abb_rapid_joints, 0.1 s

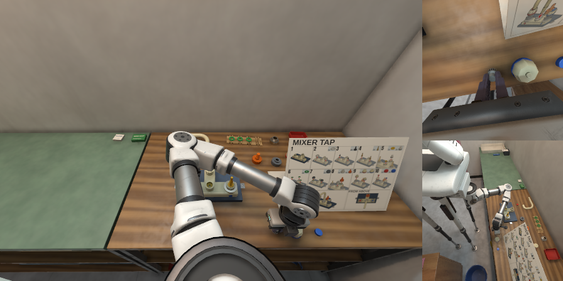R joints -34 84 104 141 105 87 59, 475 -179 830, 1 1 -100, 20 -98 0, 13. Torso joints 653. Base. Head 11 45. Camera 250 16 1447, 70 14 -70, 20 -98 0
MoveAbsJ [-33.8,83.8,104.0,141.4,105.3,86.8,59.5], vmax, fine, tool0;
g_MoveTo 12.6;
Set_torso [652.7];
Set_base [0.0,0.0,0.0];
Set_head [11.3,44.6];

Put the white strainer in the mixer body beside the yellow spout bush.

MoveAbsJ [-33.9,83.8,103.2,141.6,104.7,87.3,59.5], vmax, fine, tool0;
g_MoveTo 0.3;
Set_head [11.4,44.6];
